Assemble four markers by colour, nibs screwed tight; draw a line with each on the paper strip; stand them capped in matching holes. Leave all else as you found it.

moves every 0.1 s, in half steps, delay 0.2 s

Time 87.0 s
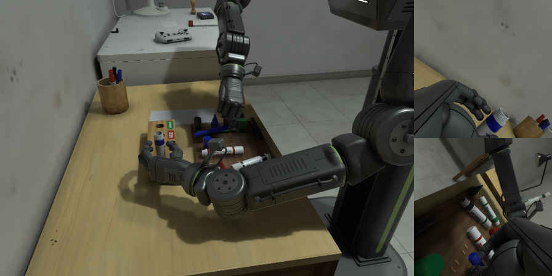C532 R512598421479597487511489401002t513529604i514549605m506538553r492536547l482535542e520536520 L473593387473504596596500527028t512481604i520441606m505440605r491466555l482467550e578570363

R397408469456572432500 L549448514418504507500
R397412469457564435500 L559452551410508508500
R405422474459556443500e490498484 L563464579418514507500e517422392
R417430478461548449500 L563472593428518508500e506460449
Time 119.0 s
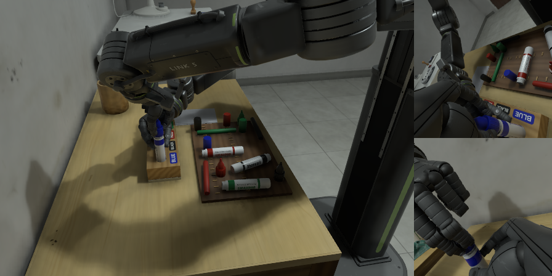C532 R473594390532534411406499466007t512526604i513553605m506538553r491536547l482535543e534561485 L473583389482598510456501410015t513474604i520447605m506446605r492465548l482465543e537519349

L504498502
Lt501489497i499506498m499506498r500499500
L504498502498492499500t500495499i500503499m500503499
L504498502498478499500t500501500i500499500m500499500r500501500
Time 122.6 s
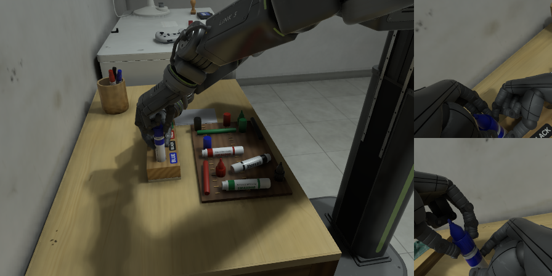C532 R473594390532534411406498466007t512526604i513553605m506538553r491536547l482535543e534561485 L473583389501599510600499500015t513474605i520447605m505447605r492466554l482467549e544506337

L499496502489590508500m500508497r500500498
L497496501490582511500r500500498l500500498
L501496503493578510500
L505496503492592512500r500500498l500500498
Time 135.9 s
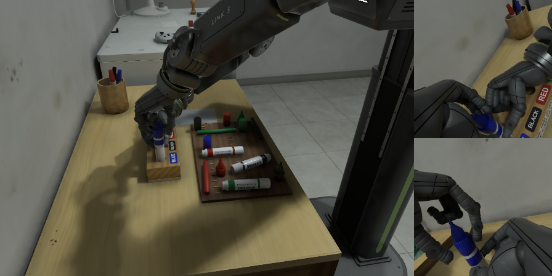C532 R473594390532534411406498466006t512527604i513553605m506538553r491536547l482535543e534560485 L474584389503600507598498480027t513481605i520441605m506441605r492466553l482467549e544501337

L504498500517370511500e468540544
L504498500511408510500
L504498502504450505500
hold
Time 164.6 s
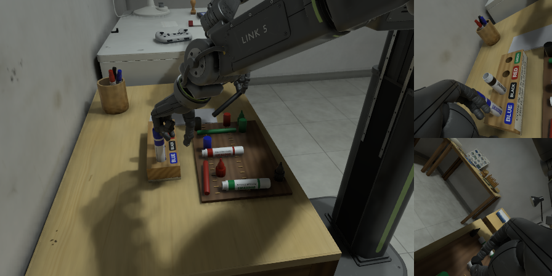C532 R518579433505596472534472410002t513530604i513550605m505538553r492535548l482535543e527532535 L484583381500600499582500442031t513482604i520439606m506439605r492466556l482468550e554502328

R408432439485600450500
R407438441481600450500
R407444441475600451500
R408452444472600454500
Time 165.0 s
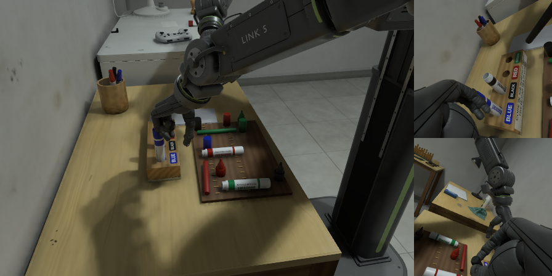C532 R506569424515592465478468408002t513530604i513550605m505538553r491535547l482535543e523528532 L484583381500600499582500442031t513482604i520439606m506439605r492466556l482468550e554502328

R410460447466600456500
R415472454461600458500
R423484461457600462500
R433498468455600466500
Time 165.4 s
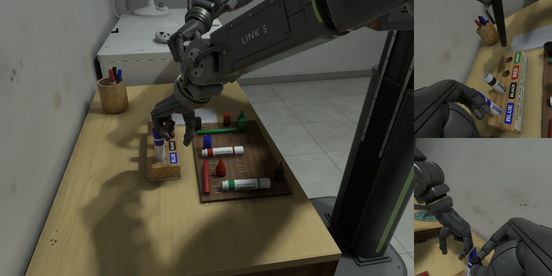C532 R488558412513580442420474446002t513530604i513550605m505538553r491535547l482535543e523539522 L484583381500600499582500442031t513482604i520439606m506439605r492466556l482468550e554502328

R446510474453596469500
R461518484458584476500e568584393
R475520492466566483500e559558416
R486516497478544491500
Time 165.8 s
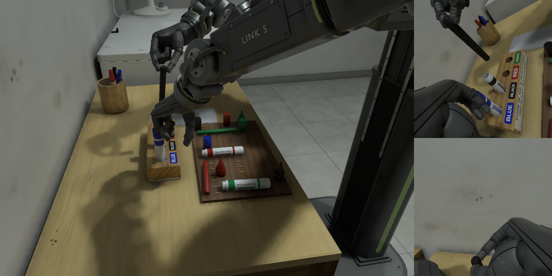C532 R475556405490562422401488503002t513530604i513550605m505538553r491535547l482535543e531557505 L484583381500600499582500442031t513482604i520439606m506439605r492466556l482468550e554502328

hold
R500506500496510498500
hold
R504500502500502500500
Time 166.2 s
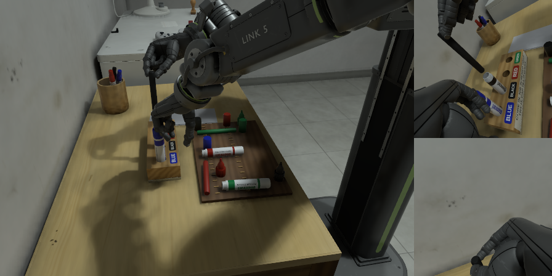C532 R471558403471550419406499533002t513530604i513550605m505538553r491535547l482535543e539564494 L484583381500600500582500442031t513482604i520439606m506439605r492466556l482468550e554502328

hold
hold
R502502501
R502504501499500497500t502509498r500501500
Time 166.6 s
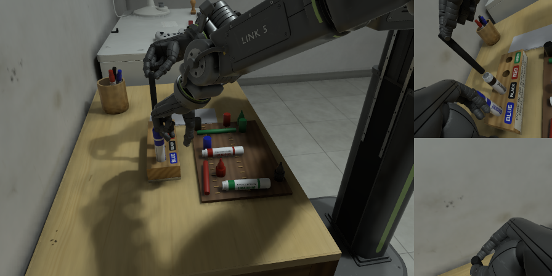C532 R471558403469550419406499535002t513530604i513550605m505538553r491535547l482535543e539565493 L484583381500600499582500442031t513482604i520439606m506439605r492466556l482468550e554502328

R503508499
R503506499499500497500
R503504499499500497500
hold
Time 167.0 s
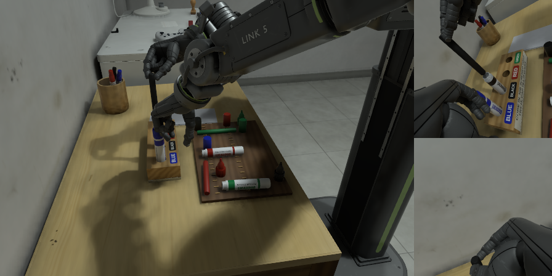C532 R471559403470550419406500535002t513530604i513550605m505538553r491536547l482535543e540565493 L484583381500600499582500442031t513482604i520439606m506439605r492466556l482468550e554502328

R501500503
hold
hold
hold
R503500504502500505500
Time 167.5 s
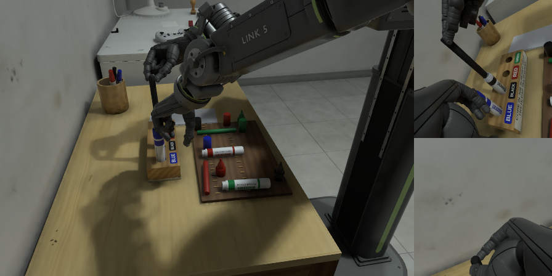C532 R471560403470550419406502535002t513530604i513550605m505538553r491536547l482535543e540565493 L484583381500600499582500442031t513482604i520439606m506439605r492466556l482468550e554502328

hold
hold
R504502502
R504506502
R504508502
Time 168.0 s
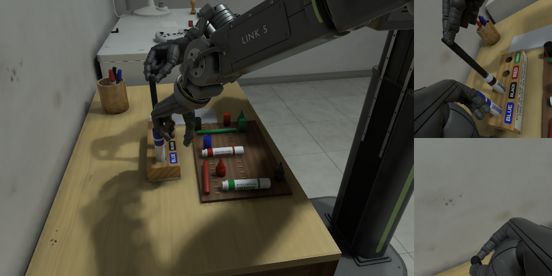C532 R471560403469550419406499535002t513530604i513550605m505538553r491536547l482535543e540565493 L484583381500600499582500442031t513482604i520439606m506439605r492466556l482468550e554502328

R502510501
R501510503
R501510503
R501508503
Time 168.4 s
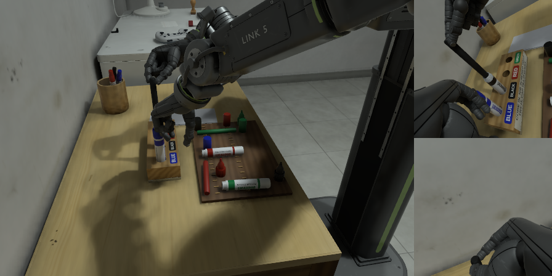C532 R471562403469550419406499535002t513530604i513550605m505538553r491536547l482535543e541566493 L484583381500600499582500442031t513482604i520439606m506439605r492466556l482468550e554502328

hold
hold
hold
R504506502 L521500504500506500500
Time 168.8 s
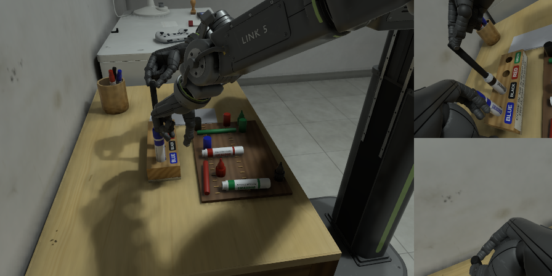C532 R471563403469550419406499535002t513530604i513550605m505538553r491536547l482535543e541566493 L484583381500600499582500442031t513482604i520439606m506439605r492466556l482468550e554502328

R504516502 L543504504500514500500
R504532502t500509497 L580508503500530500500e545514469
R502546501 L609512502500546500500
R501558503e513510505 L636516502500558500500
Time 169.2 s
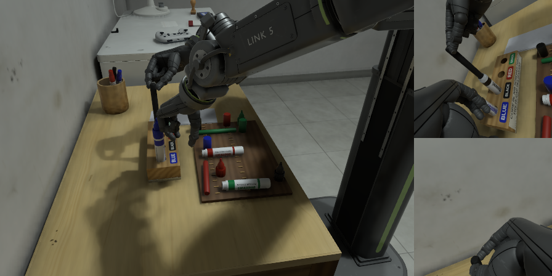C532 R471565403469550419406499535002t513530604i513550605m505538553r491536547l482535543e542566493 L488584381500600499579500438031t513482604i520439606m506439605r492466556l482468550e555502327

R501564503e514510503 L649520502501564498500
R501564503e515510501 L656526503501566498500
R501560503 L653528504501566498500e583534469
R501548503 L639532504501562498500e570534477
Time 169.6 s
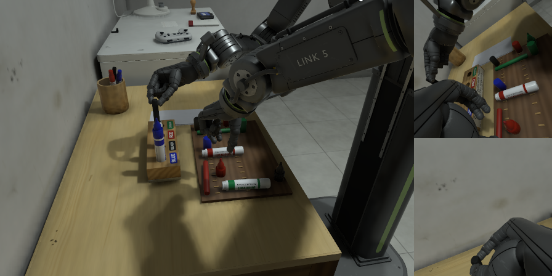C532 R471575403469550419406499535001t513530604i513551605m505538553r491536547l482535543e545568494 L510587381499600499555500416031t513482604i520439606m506439605r492466556l482468550e567504320

R503534504 L622534504501552498500
R501518503 L589530503501536498500
L559524503501522498500
L530514502
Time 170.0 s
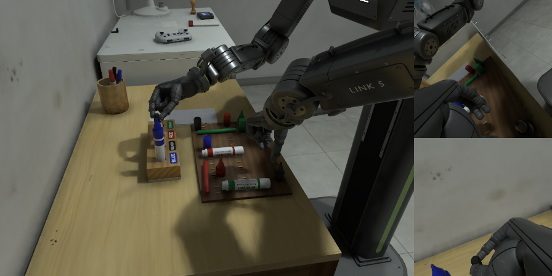C532 R471583403469550419406499535001t513530604i513551605m505538553r491536547l482535543e547569494 L533593381499600500524500403031t513482604i520439606m506439605r492466556l482468550e580508315

hold
hold
hold
hold
